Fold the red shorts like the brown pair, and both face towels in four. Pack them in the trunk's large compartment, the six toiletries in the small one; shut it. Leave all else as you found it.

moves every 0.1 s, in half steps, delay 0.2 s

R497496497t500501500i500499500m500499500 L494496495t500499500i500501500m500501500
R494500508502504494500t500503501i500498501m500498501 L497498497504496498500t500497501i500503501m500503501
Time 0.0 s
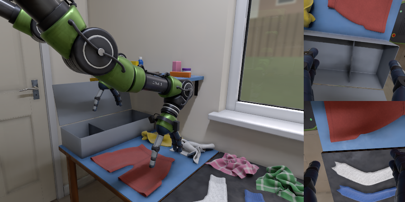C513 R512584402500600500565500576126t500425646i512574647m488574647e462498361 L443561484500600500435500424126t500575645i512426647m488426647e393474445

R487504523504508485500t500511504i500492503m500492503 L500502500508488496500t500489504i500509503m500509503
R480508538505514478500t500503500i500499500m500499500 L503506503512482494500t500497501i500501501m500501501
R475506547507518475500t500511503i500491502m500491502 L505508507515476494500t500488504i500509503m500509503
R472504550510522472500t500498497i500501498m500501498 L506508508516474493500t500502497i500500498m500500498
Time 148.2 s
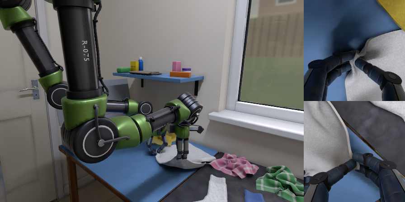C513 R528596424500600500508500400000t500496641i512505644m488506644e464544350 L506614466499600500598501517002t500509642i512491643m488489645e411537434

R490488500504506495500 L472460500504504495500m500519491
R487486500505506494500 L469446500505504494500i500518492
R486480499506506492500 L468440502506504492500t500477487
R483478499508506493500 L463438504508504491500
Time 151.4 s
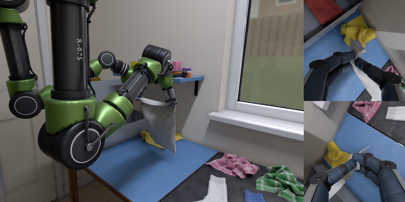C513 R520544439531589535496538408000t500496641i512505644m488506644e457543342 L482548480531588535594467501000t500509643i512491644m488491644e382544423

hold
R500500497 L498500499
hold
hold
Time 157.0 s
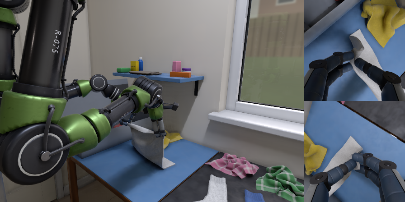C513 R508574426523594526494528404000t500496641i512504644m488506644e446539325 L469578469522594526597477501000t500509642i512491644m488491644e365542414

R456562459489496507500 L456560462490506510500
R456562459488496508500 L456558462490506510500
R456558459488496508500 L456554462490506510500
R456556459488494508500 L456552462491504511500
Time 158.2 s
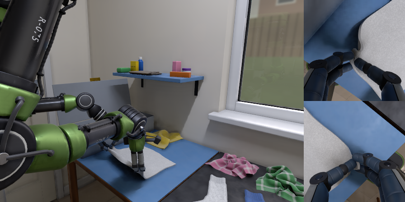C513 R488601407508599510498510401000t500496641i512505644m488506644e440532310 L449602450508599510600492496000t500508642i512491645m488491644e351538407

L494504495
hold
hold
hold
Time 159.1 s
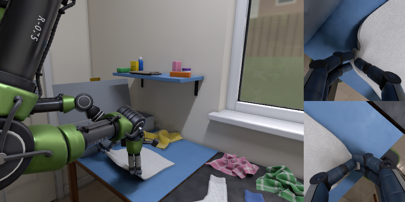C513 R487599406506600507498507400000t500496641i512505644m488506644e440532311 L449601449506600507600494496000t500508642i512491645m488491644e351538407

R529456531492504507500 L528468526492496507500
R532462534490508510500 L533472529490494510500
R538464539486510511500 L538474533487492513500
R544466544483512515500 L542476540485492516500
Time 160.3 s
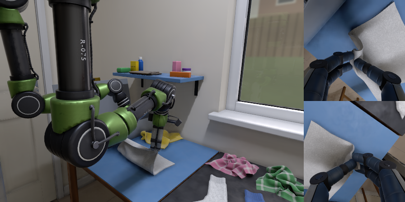C513 R506588426486598483485481403000t500496641i512505644m488506644e462544348 L466593466486598484599515505000t500508642i512491645m488491645e386543426

R550530546483508512500 L536520535486496514500
R546534542483506512500 L533522532486498514500
R541534538486506511500 L530524530486498514500t500478487
R536536535486506511500 L529528528487498513500
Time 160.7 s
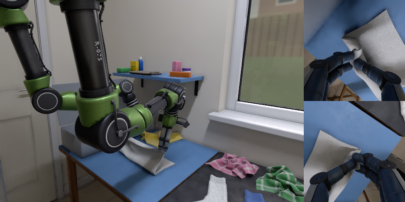C513 R513592433479595475483472406000t500496641i512505644m488506644e469543358 L471596471479595476597523505000t500507642i512491645m488491645e394542432

R533540532487506510500 L525530526487498513500
R530544530485506509500 L522534523488500511500m500519490
R527546527487504507500 L521536522490500510500
R525546523488504508500 L519538518488500508500
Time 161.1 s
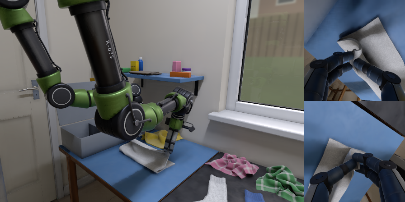C513 R519599439472590467482461410000t500496641i512505644m488506644e480539372 L476601476471590467595531504000t500507642i512491645m488490645e406537442

R520542519489504507500 L516534515491500508500
R516530513 L510524510493500505500
hold
hold
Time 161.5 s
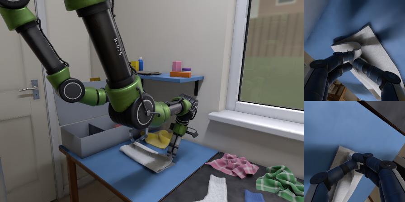C513 R522606442467586462482455413000t500496641i512505644m488506644e486535380 L479607479467587462593536502000t500507642i512491645m488490645e414533448

L498500499500500500500
hold
hold
hold
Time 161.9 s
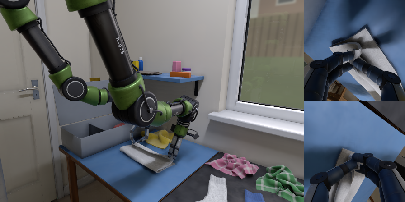C513 R523607443467586462481455413000t500496641i512504644m488506644e486535380 L479607479467586462593536502000t500507642i512491645m488490645e414533448

hold
hold
R493486497501500498500 L492486494501500498500
R486474491503500497500 L486474489504500495500
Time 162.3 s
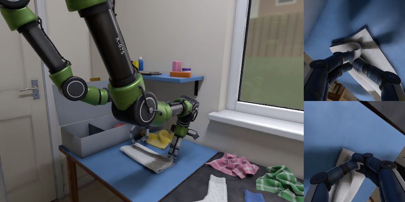C513 R523607443467586462481455413000t500496641i512504644m488506644e486535380 L479607479467586462593536501000t500507642i512491645m488490645e414532449

R479464488505500494500 L478464482507500495500
R475462483505502494500 L472464477508500493500
R472468480505502494500 L469470472507500495500
R471478476507500495500 L466480469505500494500
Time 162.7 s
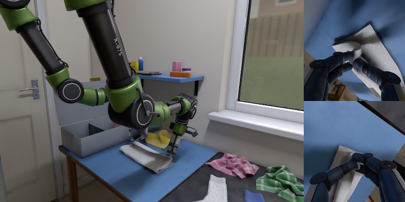C513 R521602442469588464480457412000t500496641i512504644m488506644e483537377 L477603477469588464594534503000t500507642i512491645m488490645e409536444

R467488474 L461488466
R467494471501500498500 L459494464
R475502477 L467500471499500502500
R486510486495500503500 L480508484496500505500
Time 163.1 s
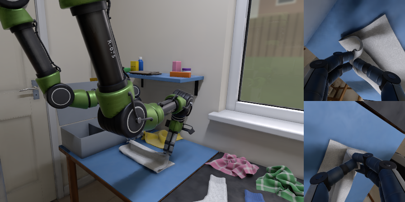C513 R516600438471590467479460411000t500496641i512504644m488506644e478540370 L472601472472590467595531504000t500507642i512491645m488490645e402539438

R498522499493500505500 L495520496495500506500
R508534506492500507500 L505530507495500506500
R516542515495500506500 L514538514493500505500
R519544518495500506500 L516540518493500505500
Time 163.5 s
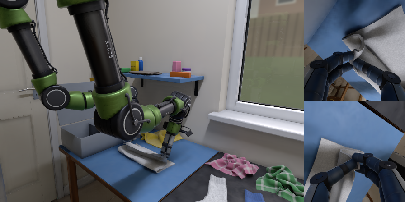C513 R515603436469588464480457412000t500496641i512504644m488506644e478540371 L470603470470588465594534503000t500507642i512491645m488490645e401539438

R516532513 L514530514
hold
R504506501
hold
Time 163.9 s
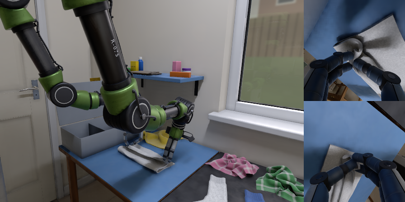C513 R518608439467586462481454413000t500496641i512504644m488506644e482538376 L472609473467586462593536502000t500507642i512491645m488490645e406537442

hold
hold
hold
hold
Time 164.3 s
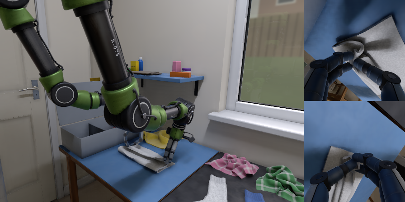C513 R518609439467586462481455413000t500496641i512504644m488506644e482538376 L472609473468587462593536502000t500507642i512491645m488490645e406537442

R491484492504498495500 L494488495504500498500
R481468485508496493500 L488476490508500493500
R473454476513494490500 L483468483510502490500
R469448472516494490500 L476464478513502487500
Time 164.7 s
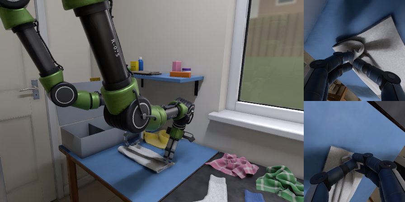C513 R517607438468587463481456412000t500496641i512504644m488506644e481539374 L472608473468588463594535502000t500507642i512491645m488490645e405538441

R467450468516494490500 L476464475513502487500
R465456467516494490500 L475468474514502486500
R462466464517492488500 L475474474514502486500
R459474462517492488500 L470482473515502484500
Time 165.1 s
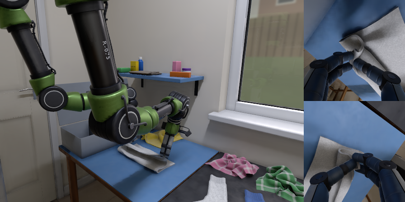C513 R513600434475592470482465408000t500496641i512504644m488506644e473542364 L469602469474592470596528504000t500507642i512491645m488490645e396541434

R453486454519492487500 L465490467518502484500
R446492446520492485500 L459494462518504484500
R438500437521492484500 L454496455519504482500
R433502433521490484500 L451498452518506481500
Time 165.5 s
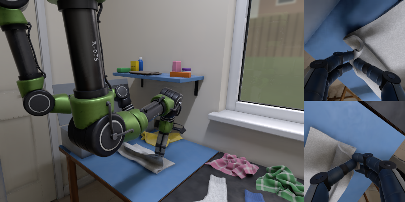C513 R506597428482596479484476404000t500496641i512504644m488506644e464544351 L464600465482596480598519505000t500507642i512491645m488491645e386543426

R435504434522490482500 L453498454519506480500
R441504442521492484500 L458498460518506481500
R459502459516494487500 L470498473514504486500
R481498479508498493500 L486496486
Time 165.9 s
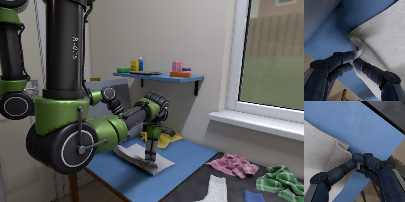C513 R498597419491599489487488402000t500496641i512504644m488506644e455542337 L458600458490599489599510503000t500507642i512491645m488491645e375543419

R509490508495502503500 L506494505497500503500
R533482532486506511500 L525490523487498513500
R552478550478510518500 L538488539479496519500
R561478558475512521500 L546488545477494522500
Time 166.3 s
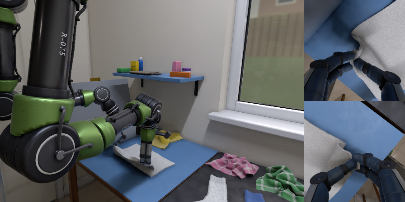C513 R496596416493599491487490401000t500497641i512504644m488506644e451541332 L457599457492599492600508503000t500507642i512491645m488491644e371543416

R560484556475512518500 L544492544477494522500
R554492551476510517500 L540496540479496519500
R546502545479508514500 L532502534483498517500
R541512541481508513500 L527508530485498516500
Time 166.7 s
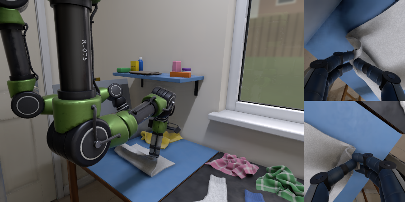C513 R505594425482596478483475405000t500497641i512504644m488506644e463544349 L464598464482596479598520504000t500507642i512491645m488491645e385543426

R540524540483506512500 L527516527486498514500
R539532537484506510500 L525522526486496514500
R536538535485506509500 L524528525487496513500
R533542532487506510500 L522530523487498513500
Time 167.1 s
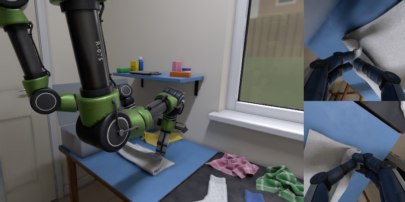C513 R510596431475592471482466408000t500497641i512504644m488506644e470543359 L467600468475592471596527503000t500507642i512491645m488491645e393542432

R530546530487506510500 L520532519488498511500
R527546527488506508500 L517532517490498510500
R519534518 L510524510494498508500
R508518509496502502500
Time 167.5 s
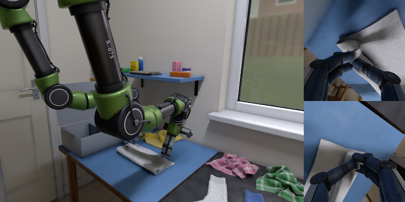C513 R516604437468587463481456412000t500497641i512504644m488506644e479539372 L471605472469588463594534502000t500507641i512491645m488491645e404538440

R502506501
R498500499
L498498499
hold
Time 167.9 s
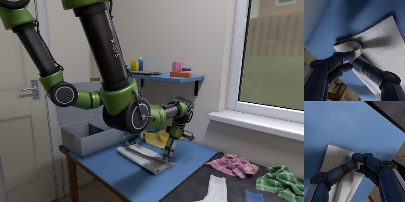C513 R517607438467586462481454413000t500497641i512504644m488506644e481538375 L472607473467586462593536502000t500507641i512491645m488491645e406537442

hold
hold
R500498500
R500498500 L500498500
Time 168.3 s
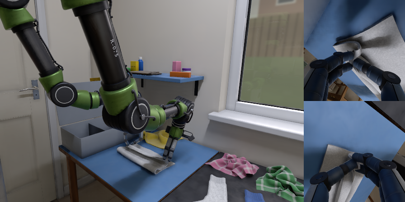C513 R517607438467586462481454413000t500497641i512504644m488506644e481538375 L472607473467586462593536502000t500507641i512491645m488491645e406537442

hold
R500500500
hold
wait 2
Lt500479488m500519491
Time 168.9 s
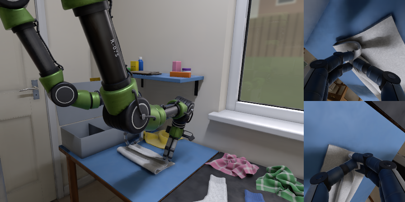C513 R517607439467587462480454413000t500497641i512504644m488506644e482538375 L472607473467587462593536502000t500507641i512491645m488491645e406537442

Rt500510494i500492495m500491495 Lt500488493i500511494m500511494
Rt500492502i500508501m500506501 Lt500505501i500496500m500496500
Rt500479505i500519503m500517503 Lt500518504i500485502m500486502
Rt500476505i500521503m500520503 Lt500520504i500483501m500484501
Rt500480504i500517502m500517502 Lt500518504i500486502m500486502
Rt500492501i500508501m500508501 Lt500507501i500494500m500494500
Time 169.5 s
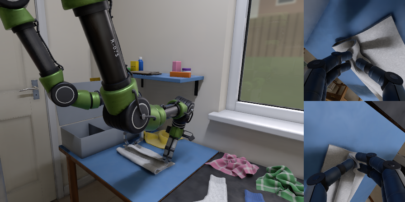C513 R517607439467587462480454413012t500486644i512514645m488515646e482538375 L472607473467587462593536502014t500515644i512485646m488484646e406537442

Ri500502500m500502500
R498498499501500498500t500501500m500499500 L498500499501500498500
R502500501508498493500 L502502504508500493500
R505504504517496485500 L505504507515500484500
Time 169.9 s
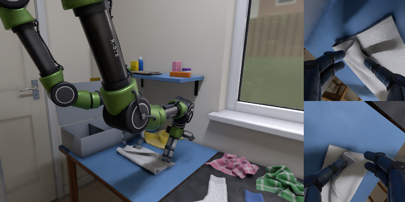C513 R517607439467587462480455413036t500473646i512526647m488526647e482538375 L472607473467587462593536502034t500526646i512475646m488475646e406537442

R508508509526494480500 L510506510523500478500
R511508512530492476500 L513508513529500474500
R514506514530492476500 L519506521529500474500
R519504521528492479500 L524504527526500477500
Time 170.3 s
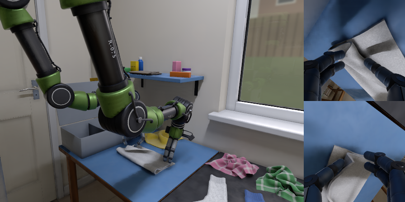C513 R519608440476593471480466408035t500474646i512526647m488525647e478540370 L474608475476593471596527505034t500526646i512475646m488475646e402539438

R527504527524492483500 L531502538521500481500
R535504533519490487500 L537500546517500485500
R538502533514490489500 L541500548513500487500
R534500531513490490500 L539498544513502487500
